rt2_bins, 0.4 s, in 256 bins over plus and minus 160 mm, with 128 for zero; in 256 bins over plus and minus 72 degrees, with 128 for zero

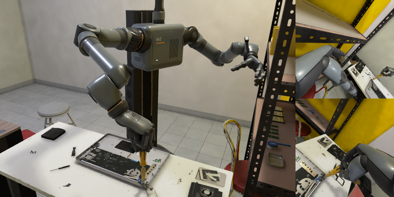R 592 -514 170, 6 3 -100, 82 57 7, 7, tips 17 29 123, 25 60 125, 6 45 63, -14 43 56. L 547 104 295, -5 -92 -38, -99 0 12, 96, tips 17 13 122, 29 -106 124, 6 -107 125, -18 -107 121. Camera 1070 -866 582, -73 57 -38, 61 79 1

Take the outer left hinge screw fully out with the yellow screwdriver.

0 129 130 128 129 128 140 255 128 128 128 128 128 128 128 128 128 128 128 128 128 128 128 128 128 128 0 128 128 128 128 128 128 128 128 128 128 128 128
